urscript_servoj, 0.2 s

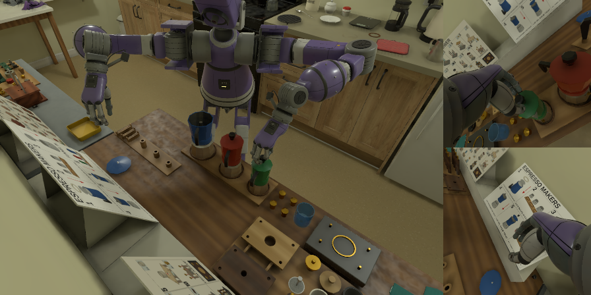R joints 128 84 -77 120 81 -80 36, 459 -340 305, 0 0 -100, 100 0 0, 34, tips 15 23 124, 23 72 126, 6 72 125, -10 40 66. L joints 143 66 -118 126 78 -47 26, 465 175 189, 2 4 -100, -78 62 1, 31, tips 15 -24 124, 24 -70 126, 7 -70 126, -10 -40 66. Torso joints 417. Base. Camera 1099 108 832, -71 -8 -70, -11 99 0
servoj([2.2368, 1.4643, -1.3502, 2.0952, 1.4132, -1.3987, 0.6356]) # right
rq_move(164) # right
set_thumb([0.015, 0.023, 0.124]) # right
set_index([0.023, 0.072, 0.126]) # right
set_middle([0.006, 0.072, 0.125]) # right
set_ring([-0.010, 0.040, 0.066]) # right
servoj([2.4896, 1.1508, -2.0663, 2.1989, 1.3553, -0.8183, 0.4569]) # left
rq_move(172) # left
set_thumb([0.015, -0.024, 0.124]) # left
set_index([0.024, -0.070, 0.126]) # left
set_middle([0.007, -0.070, 0.126]) # left
set_ring([-0.010, -0.040, 0.066]) # left
set_torso([0.417])
set_base([0.000, 0.000, 0.0000])

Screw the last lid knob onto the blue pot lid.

servoj([2.2571, 1.4652, -1.3749, 2.0946, 1.4133, -1.3939, 0.6352]) # right
set_thumb([0.014, 0.022, 0.124]) # right
set_ring([-0.010, 0.041, 0.065]) # right
servoj([2.3416, 1.1152, -1.8922, 2.2880, 1.0661, -1.0849, 1.0054]) # left
rq_move(173) # left
set_ring([-0.010, -0.040, 0.065]) # left
set_base([0.000, 0.000, -0.0002])
